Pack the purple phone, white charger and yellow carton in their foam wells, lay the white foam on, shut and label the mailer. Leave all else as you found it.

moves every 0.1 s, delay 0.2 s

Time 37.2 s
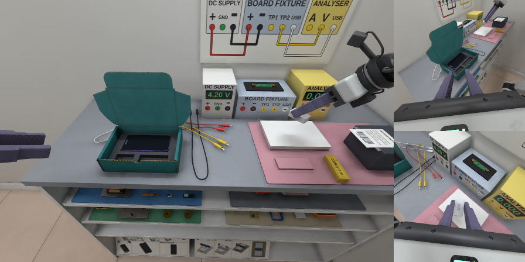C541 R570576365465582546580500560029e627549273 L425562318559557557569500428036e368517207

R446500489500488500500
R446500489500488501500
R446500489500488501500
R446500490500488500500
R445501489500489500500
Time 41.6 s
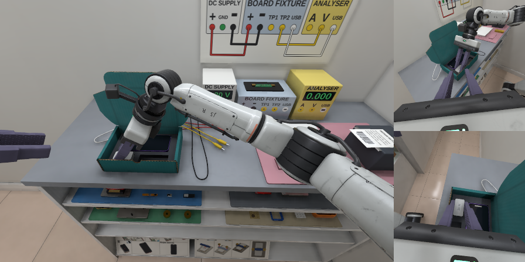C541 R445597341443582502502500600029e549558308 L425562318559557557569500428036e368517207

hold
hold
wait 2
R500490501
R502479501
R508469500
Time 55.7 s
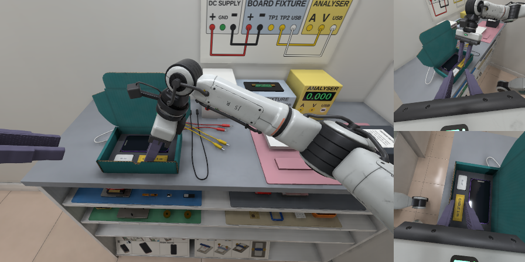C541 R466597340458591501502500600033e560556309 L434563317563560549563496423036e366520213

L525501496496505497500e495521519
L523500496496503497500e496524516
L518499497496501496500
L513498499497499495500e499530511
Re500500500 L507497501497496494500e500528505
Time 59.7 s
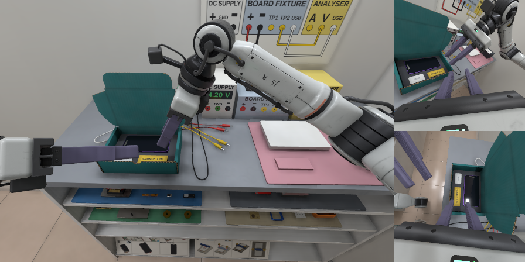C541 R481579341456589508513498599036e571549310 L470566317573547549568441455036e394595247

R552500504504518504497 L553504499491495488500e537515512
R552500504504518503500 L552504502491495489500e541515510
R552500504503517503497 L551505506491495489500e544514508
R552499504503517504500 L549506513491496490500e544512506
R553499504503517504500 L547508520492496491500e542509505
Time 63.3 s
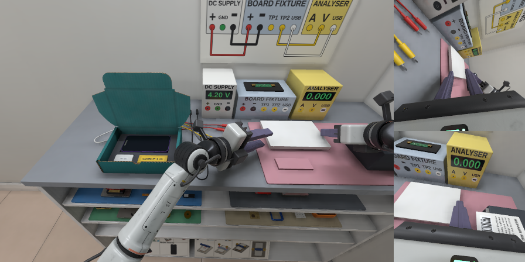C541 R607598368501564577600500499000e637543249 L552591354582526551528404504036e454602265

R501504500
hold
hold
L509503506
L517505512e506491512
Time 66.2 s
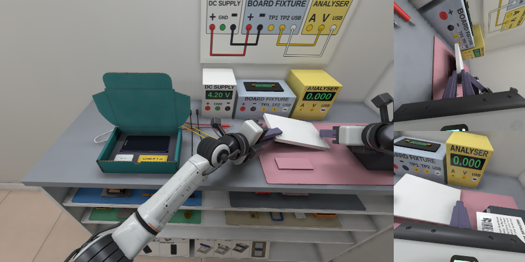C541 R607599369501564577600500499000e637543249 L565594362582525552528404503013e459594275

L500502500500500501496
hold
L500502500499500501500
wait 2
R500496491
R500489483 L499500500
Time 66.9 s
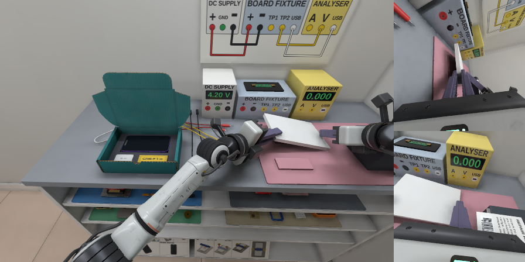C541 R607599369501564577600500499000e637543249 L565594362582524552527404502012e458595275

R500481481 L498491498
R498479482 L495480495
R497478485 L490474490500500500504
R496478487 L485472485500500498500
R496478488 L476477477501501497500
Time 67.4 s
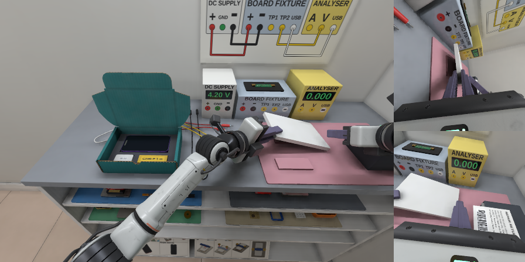C541 R607592360501564577600500499000e638534241 L563588360581526552528404503011e457595274

R496479488 L468482470501501496500
R495479488 L463485467502501495500
R494479488500499500500 L462486467502501495500e465517477
R490481489500497500500 L459489471501501496500e461513479
R483484489500494499514 L455491476501501496500e459509481
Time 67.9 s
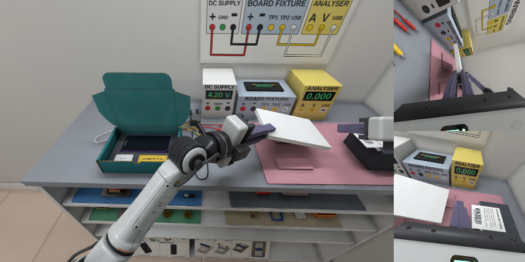C541 R604580353501564577600500499000e638527234 L547578346583520552522403501011e444604264

R472489491500489498508 L452495484e456504483
R461495494501485497512 L450497491
R455500496501482497500 L448499497500501499500
R454503496501481496503 L447500501
R454504496501481496500 L447500502
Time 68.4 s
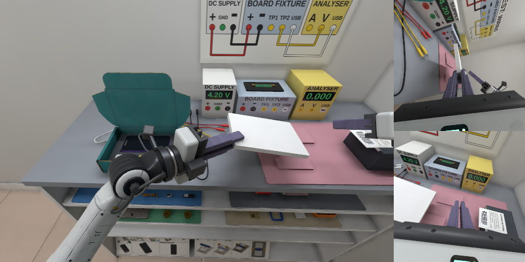C541 R590574349489563576598496518014e638527234 L521575336584516552518402500011e420606255

R454504496501482497511 L448500502
R454503496501482497500 L448500502
R454503495500481497505 L448500502
R454503495501481497500 L448501502
R455504495501482496505 L448501502
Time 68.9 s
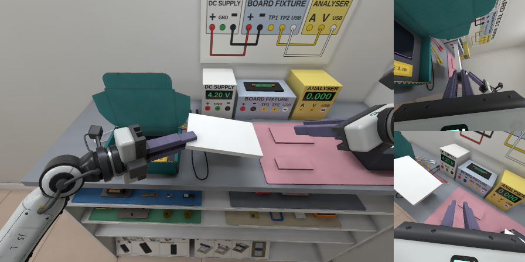C541 R567575347469564571588490547023e638535242 L496575337584515551518402500011e401600247

R455504495501482496500e490524532 L447502502
R455503495501481497506e488521532 L448502502
R455504494501481497500e485520533 L448503503
R456504494501482496505 L449504503
R456504494501482496500 L451505504
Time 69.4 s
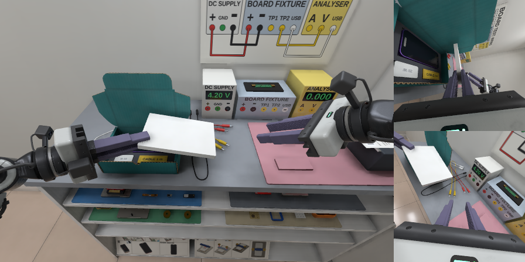C541 R543577344451565558565483574039e633548259 L467576338584515551518402500011e388593237

R456504494501482497505 L455507505
R456504494501482497500 L457509506
R456504494501481497506 L459510506
R456504493501481496500 L464509505
R458503494501482496503 L473507505
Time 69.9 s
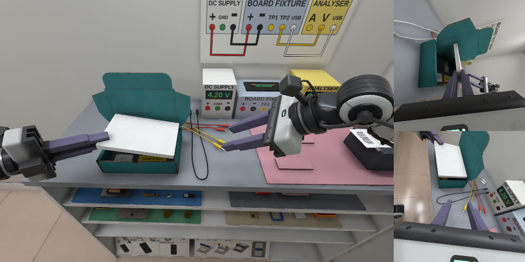C541 R516579340438569537531478592055e618559282 L438579340585515551518402500011e383589233

R463502494500485497500 L485503503
R471503496500488498500
R484502497501493499500 L500500500
R495500499
hold
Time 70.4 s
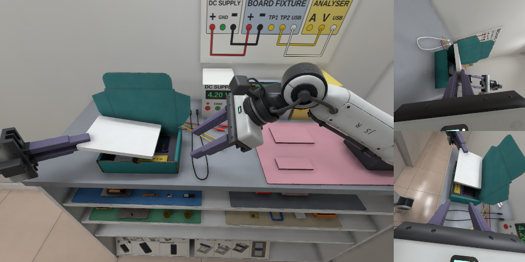C541 R496581337434572519502476597058e604561294 L429581342585515551518402500011e383588235

hold
hold
hold
L499505502500499500500
L498510504e505505501
L498513503500499500500e506506501
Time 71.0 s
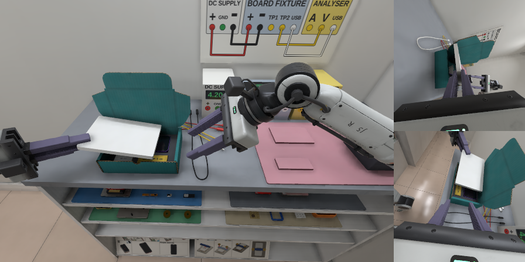C541 R496581337433572519502476597058e604561294 L429582342584515552518402500011e383588235

L499512502e504505500
L500512500e503504499
L500512500e503503499
Le502502499
L500502500
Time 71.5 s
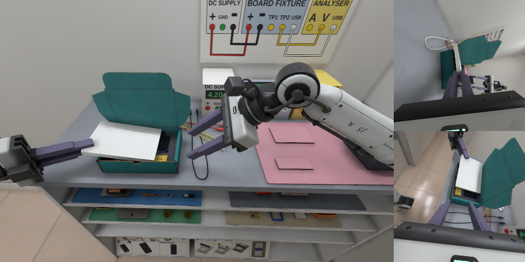C541 R496581337433572519502476597058e604561294 L428588343584515552518402500011e385590235

hold
hold
L500500500499500501519
hold
L500501500500500500500
hold
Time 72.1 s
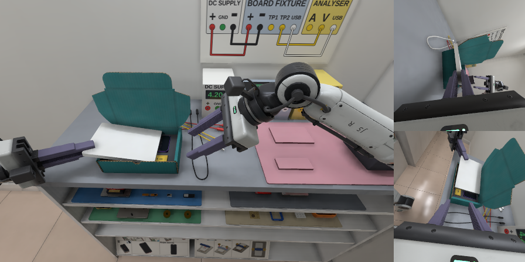C541 R496581337433572519502476597058e604561294 L428589343584516552518402500011e385591235

hold
hold
hold
hold
L490499500
L481499501
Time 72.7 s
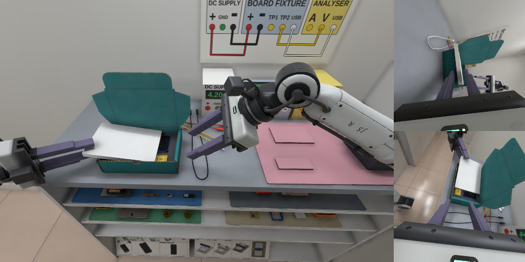C541 R496581337433572519502476597058e604561294 L428589343584516552518402500030e385591235

L481496507
L487492513
L493488518
L498487521
L504491517
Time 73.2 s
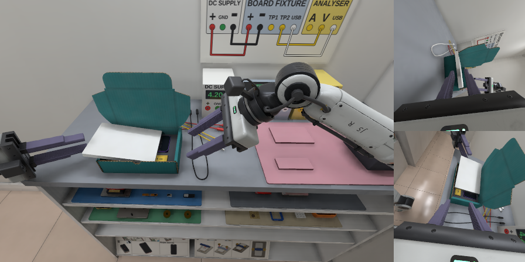C541 R496581337433572519502476597058e604561294 L421586348584515552518402500030e384587241

L510495511
L515499505
L517500502
L518503500
L517503500
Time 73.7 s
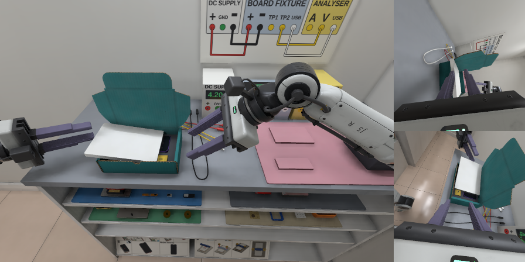C541 R496581337433572519502476597058e604561294 L426583353584516552518402500030e385587246

L515502500
L512501500
L509501500
L508502499
L505504499
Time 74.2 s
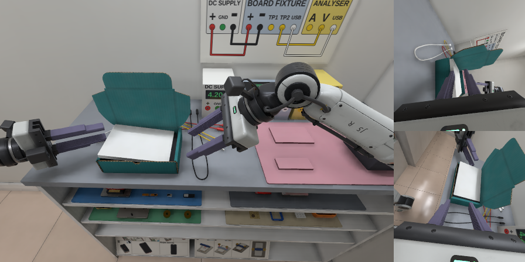C541 R496581337433572519502476597058e604561294 L433584353584516553518402500030e386589245

L502506500
L500508501
L499509501e505504500
L499509501
hold
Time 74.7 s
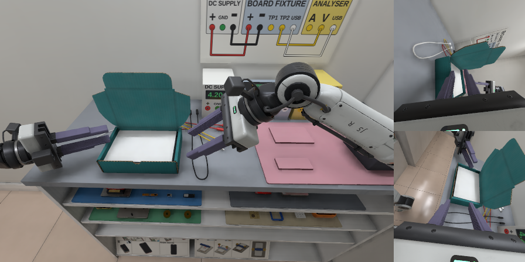C541 R496581337433572519502475597058e604561294 L435586353584515552517402500029e387590245

hold
hold
R490503500501500498500 L500500501
R479505499502501495500 L498491500
R468508498504502492500 L491483496
R462509496506503490500 L484477492501501502500
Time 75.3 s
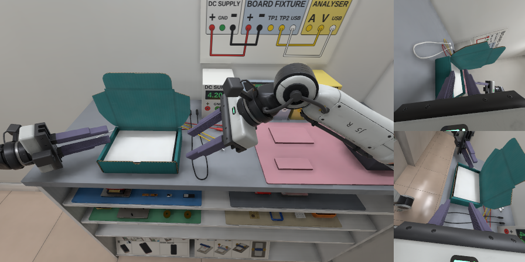C541 R493582337435573520501474597058e600561297 L435586353584515552517402500030e387590245

R463511496505503491500 L484479493505504506500
R469513498504503493500 L488482497509507509503
R477515499503502496500 L494487501510509511500
R482516499502500498500 L498490504511510512505
R485517499 L499492505511510512500
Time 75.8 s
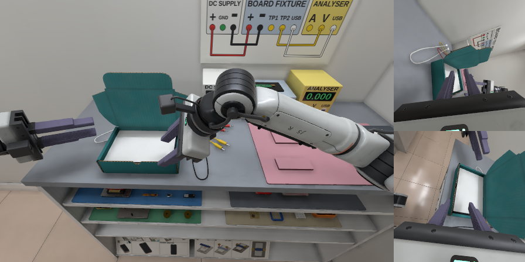C541 R477587335447580529502467594058e582559305 L429576351585518549525404492030e383585246

R488516500500500500500 L499493505511510511500
R493509500 L499493505511510511500
R498503500 L498492505511509512503
L498492505511509512500
L498493505511510512500
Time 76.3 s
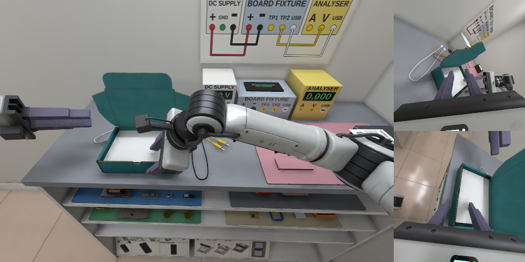C541 R469595335449580530501466594058e575562306 L428571353588530536542417464038e383576260

L498493505511510512500
L498492505511509512504
L498492505511509512500
L498493505511509512500
L497493506511509511500
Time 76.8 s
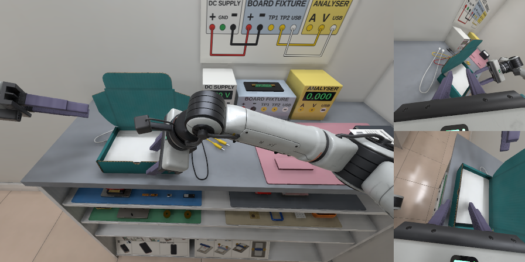C541 R469595335449580530501466594058e575562306 L427567356586541529550435442042e384568269

L497493506511510511503
L497493506511510512500
L497493506511509512500
L497492506511509512500
L497492506511509512503
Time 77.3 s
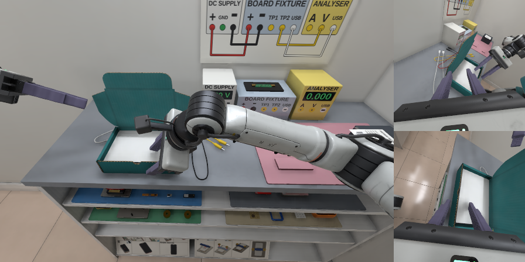C541 R469595335449580530501466594058e575562306 L425563359581554523549461422045e386559277

L497492506511509512500
L496493507511509512500
L497493507510509511500
L498494505508508509500
L498496503505505506500
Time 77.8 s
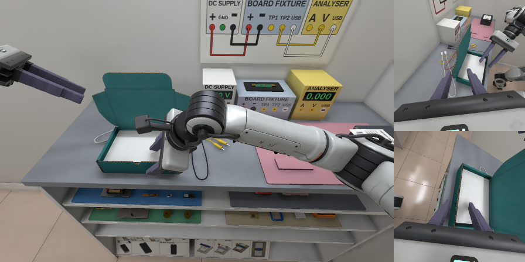C541 R469595335449580530501466594058e575562306 L423559363570568523538491408048e389549283

L498498501502501502505
L500500500
L500500500500500500500
hold
L500500500500500500497
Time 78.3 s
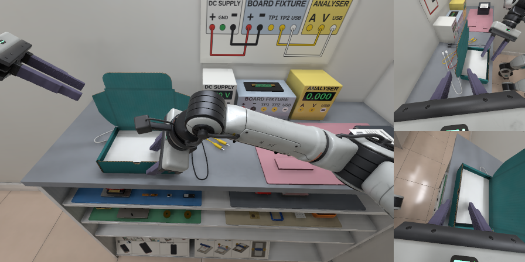C541 R469595335449580530501466594058e575562306 L423557364567571523533500406053e390547284

hold
hold
R499503501
R499506501
R499507501
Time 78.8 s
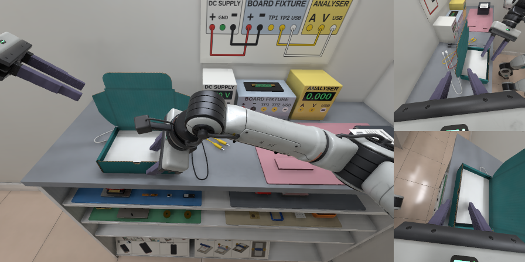C541 R469595335449580530501466594058e575562306 L423557364567571523533500405050e390547284

R500505501
R501503500
R502503500
R503503500
R504503500
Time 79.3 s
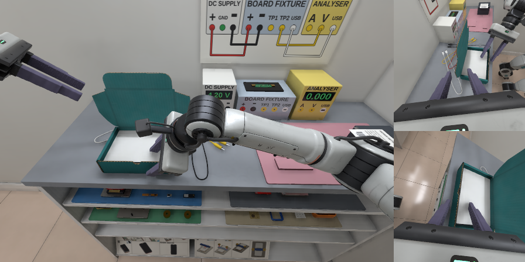C541 R469597335448580530501465594058e576563306 L423557364567571523533500405050e390547284

hold
hold
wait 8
R503502501
hold
hold
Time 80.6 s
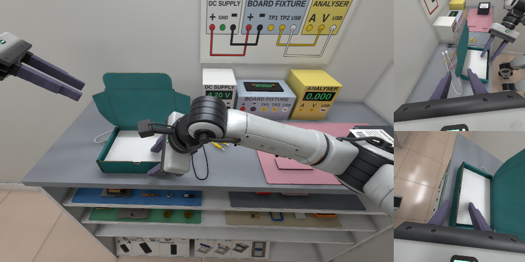C541 R469597335448580530501465594058e576563306 L423557364567571523533500405050e390547284

hold
R501500500
R500496500
R500490500
R501484499499500501503
R504482500497499506500
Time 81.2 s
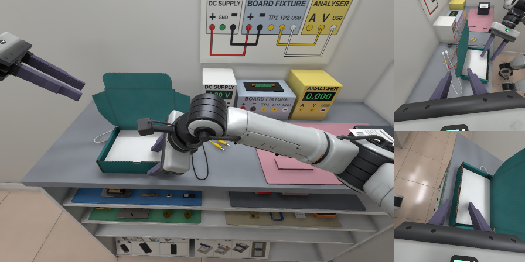C541 R470596335449580530501465594058e576562306 L423557364567571523533500405050e390547284

R507483504494499511497
R510490507492498514500
R511496509491498516493
R512498510491498517500
R512498510492498517494
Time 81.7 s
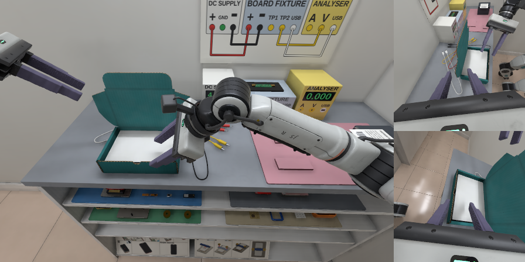C541 R474588338433571520505477597058e586565302 L423557364567571523533500405050e390547284

R512498510492498517500
R512498510491498517500
R512498510491498516500
R511499509493499515500
R507505506496499510500
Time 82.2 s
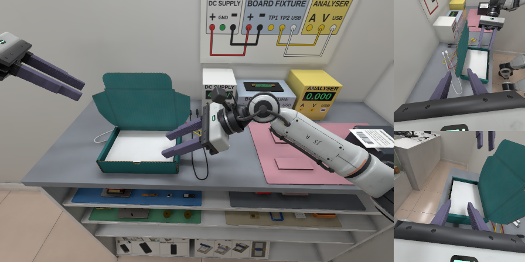C541 R480587343415551508505493600052e594573294 L423557364567571523533500405050e390547284

R503512502498499504503
R500513500499500501500
R500510500
R501507500
R500507500499500499503
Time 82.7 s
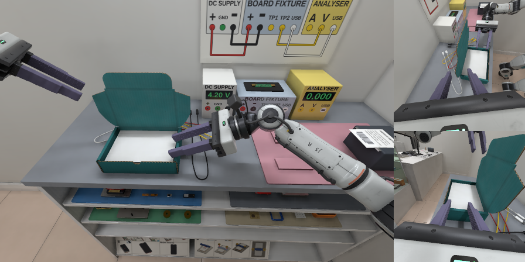C541 R482590345408540505505499600052e595580289 L423557364567571523533500405050e390547284

R501507501499500499496
hold
hold
R501507501499500498506
hold
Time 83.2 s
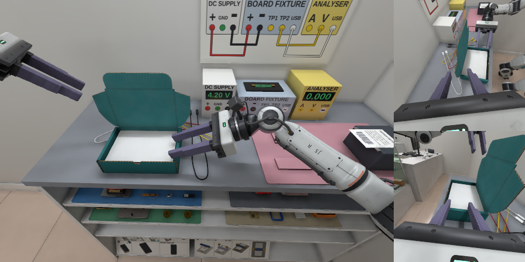C541 R482590345408539505505499600051e595580289 L423557364567571523533500405050e390547284

hold
hold
R501508500
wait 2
R501501500
R502493500
R508482500
R514472500500501499500
R519467503499503496500
R521464508498506492500
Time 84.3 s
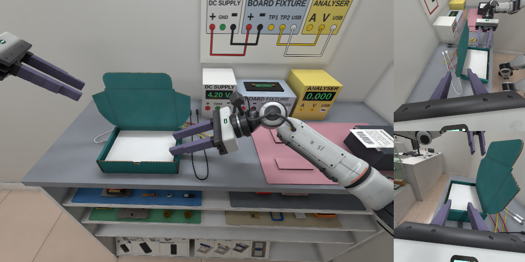C541 R485585345409540504505500600051e598576290 L423557364567571523533500405050e390547284

R520467511498509489500
R517472513498511488500
R517474514497511487500
R516475514497511487500
R513476518497511487500
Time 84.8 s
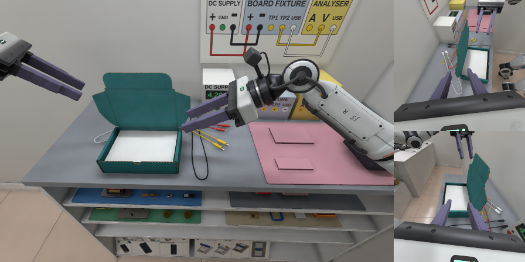C541 R495568350418556516520501598051e602559296 L423557364567571523533500405050e390547284

R508478523497510488500
R498486524499506493500
R491495521500502497500
R493499513
hold
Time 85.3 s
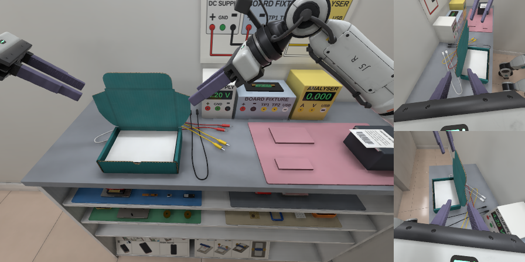C541 R499558360433570525535500594051e596547303 L423557364567571523533500405050e390547284

hold
hold
R494507502 L506507503
R488513504 L512513505
R484518506 L516517505
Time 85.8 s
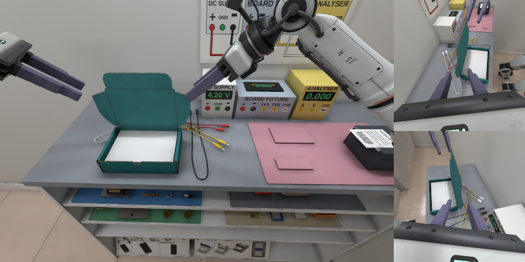C541 R497557363434571525535500594051e593546304 L423557364567571523533500405050e390547284

R483518506500500500460 L516518505500500500460
R484517505500500500460 L515518505500500500460
R486514505500500500460 L514515505500500500460
R492508503 L508508503
R498503501501500500473 L502502501500500500479
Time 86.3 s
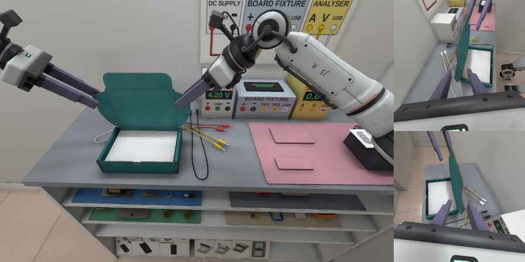C541 R489566366434571525535500594051e587549306 L430566366566571523533500405050e392552284

L500500500
hold
hold
R500500500499500500497
hold
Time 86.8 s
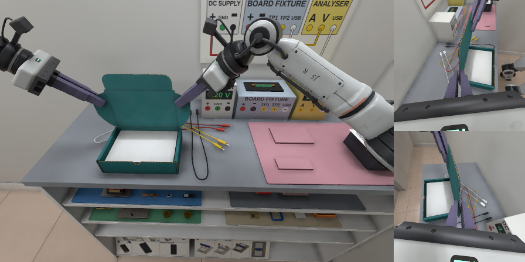C541 R487568367434571525535500594011e586550306 L432568367567571522532499405007e392554285

R501500501500501500503
hold
hold
R500500499501507500497 L500500499501493500497e495512492
R499501497502514499500 L500501498502486500500
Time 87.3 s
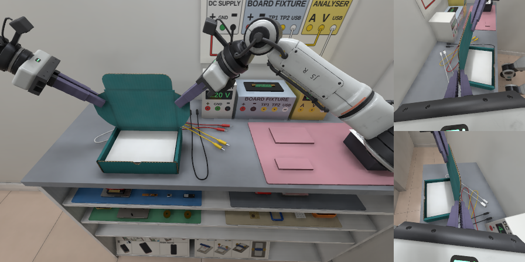C541 R487568366434571525535500594009e586550306 L432568367567571522532500405007e392554285

R499501495502517499500 L501501496502483501500
R499501496501518499500 L501501496502482501508
R499501496501518500500 L501501495502482500500
R498501495501518499500 L500501495501482500497
R498502495501518499500 L501501495501482501497
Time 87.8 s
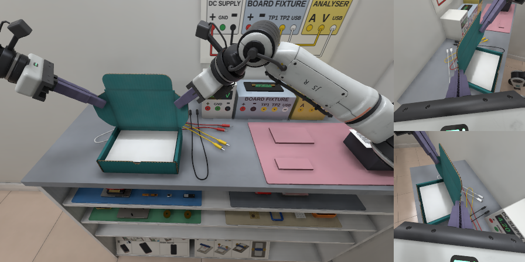C541 R487568365442570541556497583003e588549306 L433568366558571540553503416002e387561276

R498502495501518500500 L502501495502482500500
R498502494501518500500 L502501494502482499500
R497502494502518500500 L502502494502482499508
R498503494502518501500 L501502495502482499497
R498503494502518501500 L502502494502483499497
